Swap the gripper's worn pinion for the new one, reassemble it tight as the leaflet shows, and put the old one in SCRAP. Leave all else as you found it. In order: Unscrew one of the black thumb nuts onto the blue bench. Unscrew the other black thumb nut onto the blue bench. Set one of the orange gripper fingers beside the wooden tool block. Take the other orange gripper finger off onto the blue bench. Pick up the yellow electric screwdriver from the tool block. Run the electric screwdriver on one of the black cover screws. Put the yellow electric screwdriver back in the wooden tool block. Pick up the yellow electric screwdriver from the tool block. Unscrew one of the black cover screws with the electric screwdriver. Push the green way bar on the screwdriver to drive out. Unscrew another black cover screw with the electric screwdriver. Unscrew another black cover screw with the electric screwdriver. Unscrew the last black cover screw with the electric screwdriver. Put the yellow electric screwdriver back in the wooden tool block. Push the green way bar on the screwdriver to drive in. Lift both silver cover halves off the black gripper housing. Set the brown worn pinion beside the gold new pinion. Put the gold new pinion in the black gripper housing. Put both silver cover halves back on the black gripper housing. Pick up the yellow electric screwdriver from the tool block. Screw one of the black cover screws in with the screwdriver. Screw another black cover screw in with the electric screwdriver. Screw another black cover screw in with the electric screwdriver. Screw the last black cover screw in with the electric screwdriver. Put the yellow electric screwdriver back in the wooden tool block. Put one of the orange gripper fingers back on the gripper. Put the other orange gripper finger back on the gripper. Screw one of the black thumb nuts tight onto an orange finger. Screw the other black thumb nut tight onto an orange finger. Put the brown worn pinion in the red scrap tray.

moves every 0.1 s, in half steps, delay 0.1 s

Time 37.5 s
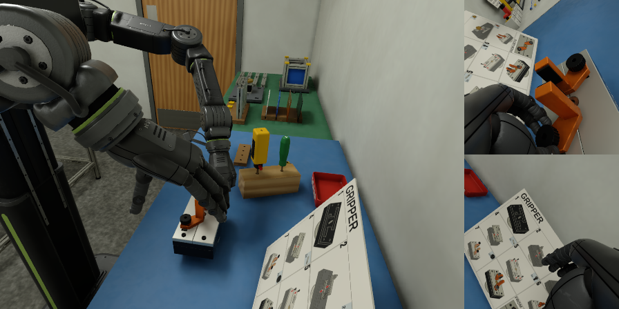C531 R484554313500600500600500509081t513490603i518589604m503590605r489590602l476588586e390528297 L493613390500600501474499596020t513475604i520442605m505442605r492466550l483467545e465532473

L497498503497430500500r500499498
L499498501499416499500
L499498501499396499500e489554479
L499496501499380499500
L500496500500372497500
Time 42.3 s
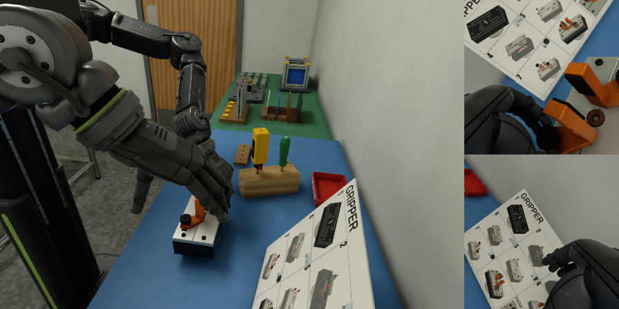C531 R485554314500600500600500509081t513490603i518589604m503590605r489590602l476588586e390528297 L492613390500600501426499567025t511477604i520439605m505441605r492466550l482467545e464537474

L499498501499576501500t501500501i500502500r499500506l500500505
L501496501497570500500t502499500i500502500m500501500e501494493
L501494501499568499500t502494499i500504499m500503499r500499503l500500503
L500494503497570500500t502488497i499506499m500506499r500499498l500499499
L497496503497562500500t501486496i499507498m500507498l501500498
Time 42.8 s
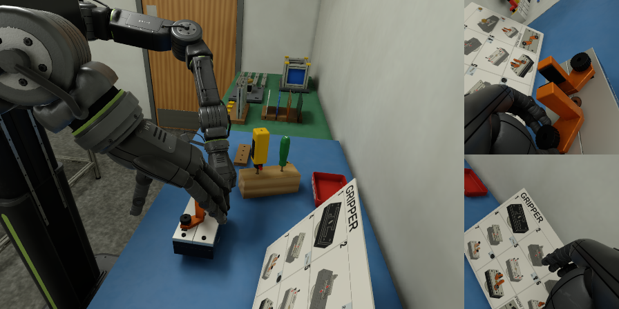C531 R484554313500600500600500509081t513490603i518589604m503590605r489590602l476588586e390528297 L493613390500600501476499597023t513477604i520441605m505441605r491466555l482467549e465532473

L497498503497520500500r500500498l501499498
L496498502499472499500i499508498r500500498l501499498
L496496502500440500500t499490497i499507499m500505499r500500498
L495496503500432500500i499506499r500500498l500500498e512434484
L493498505499432501500t501489497r500500498l500500498
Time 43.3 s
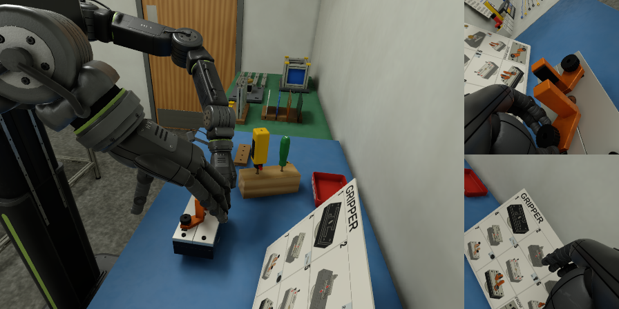C531 R485554313500600500600500509081t513490603i518589604m503590605r489590602l476588586e390528297 L493613390500600501483500598021t513475604i520442605m506442605r492466551l482466546e465534474

L495498503499432501500t502487496i499507498m499507497r500500498
L497498503497430500500r500499498l500500498
L499498501499414499500r500499498e491546498
L499496501499394499500m500506498l500499499
L499496499500378497500e485550454
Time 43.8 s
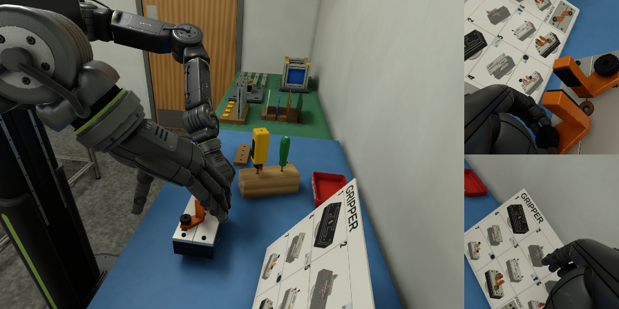C531 R485554314500600500600500509081t513490603i518589604m503590605r489590602l476588586e390528297 L492613390499600500435499576020t512475604i520442605m505443604r492465548l482466543e465534474

L499496499500374497500t502488497i499506499r500499499
L499496499500432497500t501495499i500502500m500503500e490522457
L499498501500518497500t501500500i500499500m499500500r500500501l500501500
L499498504501588499500t501500500i500498500m500499500r500501501e512468543
L499498507500620500500t500501500m500498500
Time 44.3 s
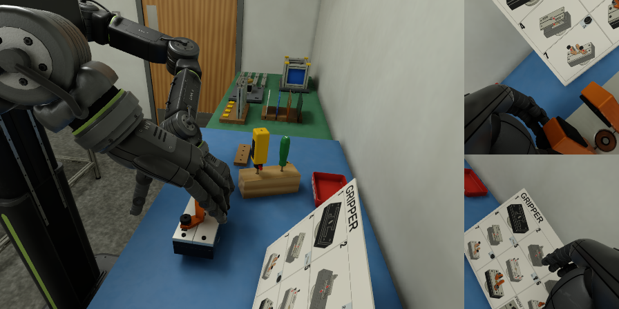C531 R485554313500600500600500509081t513490603i518589604m503590605r489590602l476588586e390528297 L492613390500600500403500525022t512477604i520442605m505442605r492464547l482465543e463541467

L499498507500614500500i500499500m500499500
L499498504499596501500e510446509
L499498501499580501500m500501500
L500496503499572501500t501499500i500499500r500501507l501501507e505466486
L501494501499568499500t501498500i500501500m501500500e497514503
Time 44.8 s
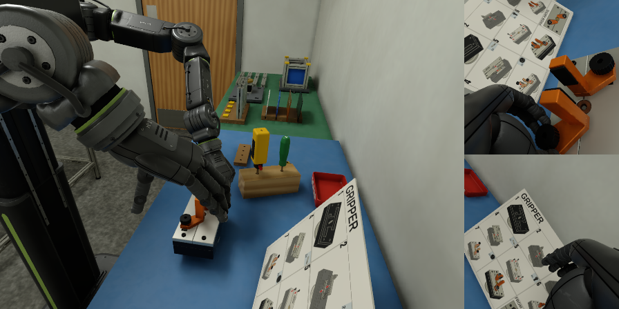C531 R485554313500600500600500509081t513490603i518589604m503590605r489590602l476588586e390528297 L492613390499600501454499589025t512478604i520440605m505441605r492465548l482466543e466529472

L501494501499568499500t501493498i500503499m500502499r500500505l500501505
L500496503497570500500t501488497i499506499m500505498r500499499l500500499e481584515
L497498503497558500500t501486496i499507499m500506498r500500497
L497498503497514500500m500506498
L496498502499468499500r500500498l501499498
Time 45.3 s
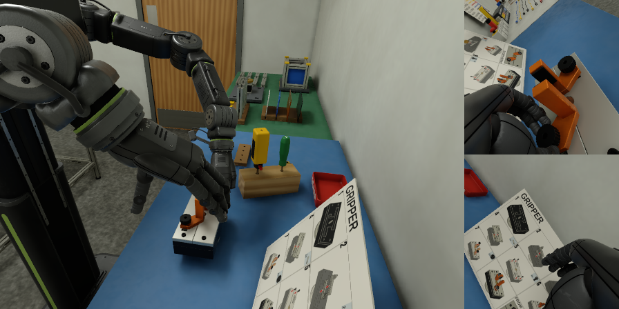C531 R485554314500600500600500509081t513490603i518589604m503590605r489590602l476588586e390528297 L493613390500600500497500600021t514475604i520441605m505442604r492466553l482467548e463540474

L496498502500438500500m500506498r500500498
L495498503500428500500r500500498l500500498e513434485
L495498503499428501500
L496498502497428500500r499500498l500500498
L499498501497422500500
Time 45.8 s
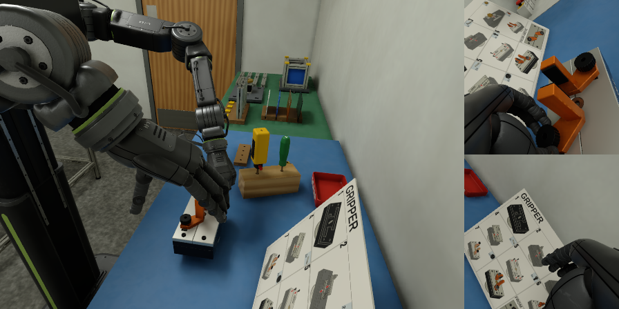C531 R484554313500600500600500509081t513490603i518589604m503590605r489590602l476588586e390528297 L493613390500600501461499592021t512475604i520441605m505442604r492466550l482467545e465531474

L499498501499404499500e488552492
L499498501499386499500r500499499l500499499
L499496499500374497500e484548440
L499496499500378497500
L499496501500416497500
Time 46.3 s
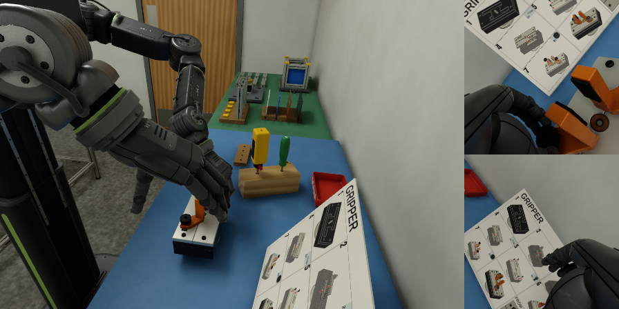C531 R484554313500600500600500509081t513490603i518589604m503590605r489590602l476588586e390528297 L492613390499600500405499533021t512475604i520442605m505442604r492465548l482466543e462542467

Lt502486496r500499499
hold
L499498504
hold
L497498503500500500500
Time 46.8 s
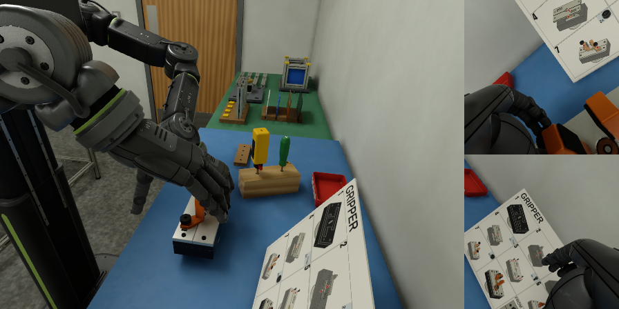C531 R485554313500600500600500509081t513490603i518589604m503590605r489590602l476588586e390528297 L492613390501600499400501506021t512475604i520442605m505443604r492464547l482465543e461544464

hold
hold
hold
Lt504487496
hold
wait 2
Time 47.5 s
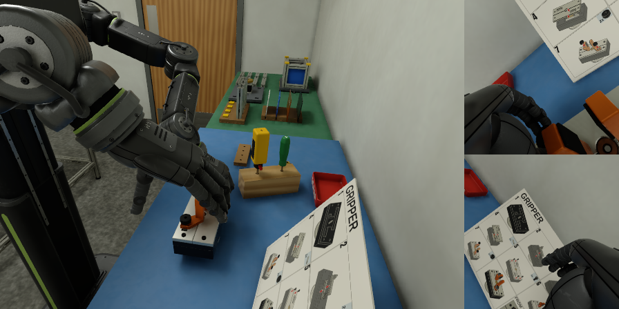C531 R485554313500600500600500509081t513490603i518589604m503590605r489590602l476588586e390528297 L492613390500600499400501506021t513475604i520442605m505442605r492464547l482465543e461544464

L500498503501542501500t502488497m500505499
L500498503501586501500t501495499i500502500m500502500e513474554
L500498506500620500500t499500500i500499500m500499500
L500498506500626500500t499501500m500498500e516450551
L499498504499612499500t499502500i500498500m500498500
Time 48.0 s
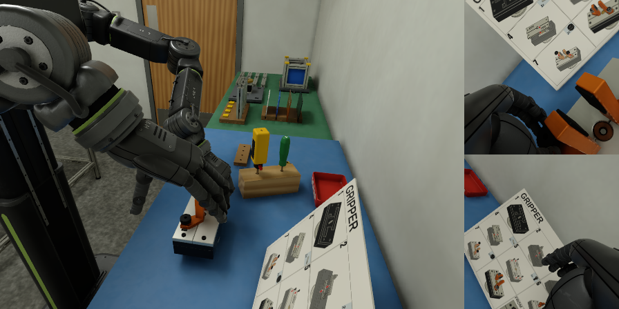C531 R485554313500600500600500509081t513490603i518589604m503590605r489590602l476588586e390528297 L492613390500600501411499545022t514476604i520441606m505442605r492464547l482465543e463541471

L499498501497594500500
L497498503499582501500
L500496503497576500500t499499500i500501500m500504500r500502508l500502507
L503494503499572499500t500495499i500504500m500502500e497522497
L501494501499570499500t501489498i499506499m500505499r500501504l500501503
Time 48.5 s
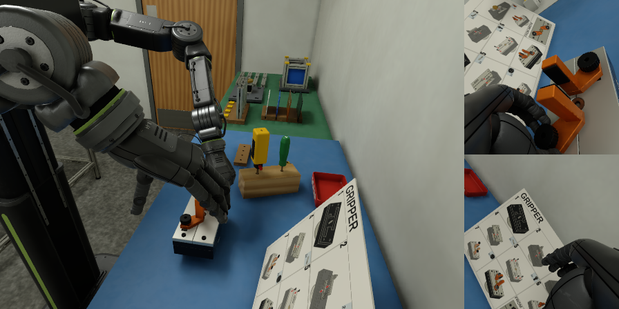C531 R485554313500600500600500509081t513490603i518589604m503590605r489590602l476588586e390528297 L492613390500600501464499593026t513478604i520439606m505440605r492465549l482466545e465531473

L497496503497568500500t501485496i499507498m500505498r500500498l501499498e481582507
L497496503497532500500m500505498
L496498502497484500500i500509498m500507498r500500498
L496498502500446500500t499489496i500508498m500506498r500500498l500500498
L495496503500430500500t500488496i499509498r500500498e516430485
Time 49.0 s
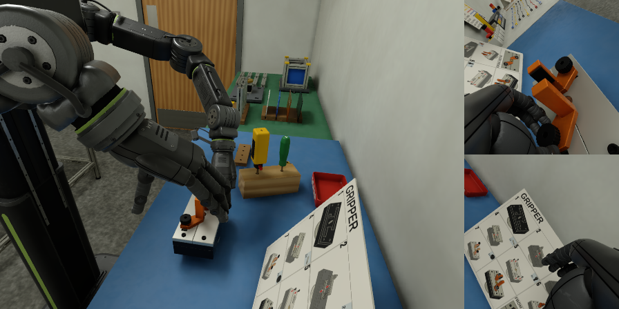C531 R485554313500600500600500509081t513490603i518589604m503590605r489590602l476588586e390528297 L493613390500600500495500600020t513474604i520440605m505443605r492466551l482467546e463540475

L495496503500428500500t501487496r500500498l500500498
L495496503499428501500t503486496i499507499r500499498
L496496502497424500500m500507498l500499499
L499496501499408499500
L499496501499390499500e487554475
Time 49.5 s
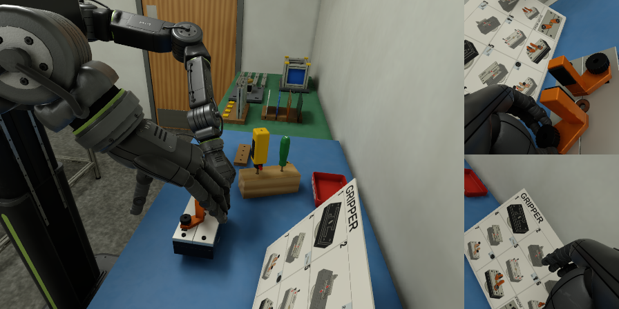C531 R485554313500600500600500509081t513490603i518589604m503590605r489590602l476588586e390528297 L492613390499600501445499584020t512475604i520442605m505443605r492466548l482466544e465533474

L499496499499376499500r500499499l500499499
L499496499498376496500t502488497m500506498e482542430
L499496499500440497500t501495499i499502499m500502499
L499498501500524497500t500499500i500499500m500499500r500501501l500501501
L499498504501592499500t501500500i500498500m500498500e513470549
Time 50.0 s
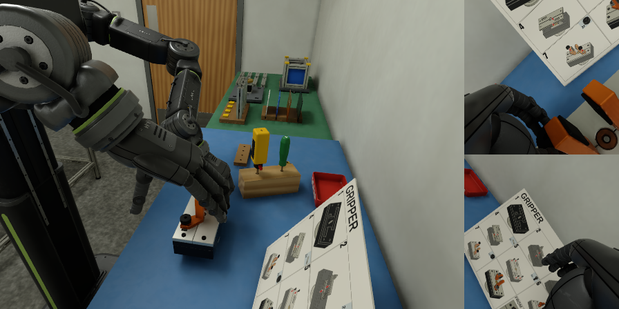C531 R484554313500600500600500509081t513490603i518589604m503590605r489590602l476588586e390528297 L492613390500600499402500520021t511476604i520442605m505443605r492465547l482465543e462543467

L499498507500620500500t501501499i500497500m500498500
L499498507500614500500m500498500e514446529
L499498504499598501500
L497498503499582501500t500501500m500501500
L501496501499574501500t500499501m500504500r500500507l501501506
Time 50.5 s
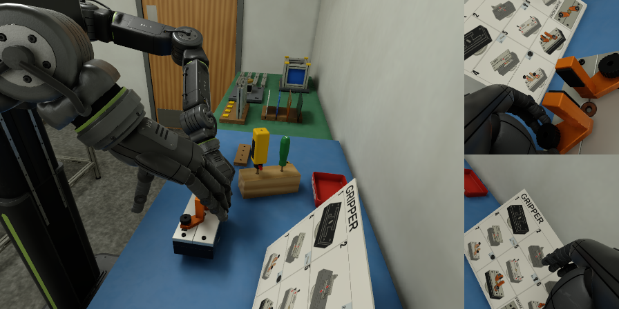C531 R485554314500600500600500509081t513490603i518589604m503590605r489590602l476588586e390528297 L492613391500600501441499581026t512478604i520438605m505440605r492466548l482466544e465534474

L504494501499570499500t500499501i500502500m500502500e497516500
L503494500497570497500t501494499i499504500m500503499r500500504l501501503
L497496503497570500500t501487497i499508499m500506498r500500498l500500498
Lt501486495i499508498m500507497
L496498504497500500500t500487496i499508498m500507498
